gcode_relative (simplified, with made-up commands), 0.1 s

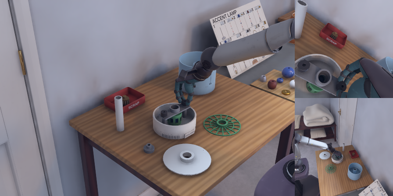R 547 12 97, -1 1 -100, 99 -13 -1, 16, tips 14 30 124, 24 61 125, 6 62 125, -10 43 56, -22 42 50. Base. Camera -273 967 867, 63 -59 -52, -69 -72 -2

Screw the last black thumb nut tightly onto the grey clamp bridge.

G91 G1 X0.0 Y0.0 Z0.0 A0.1 B-0.1 C-7.1 S1.6
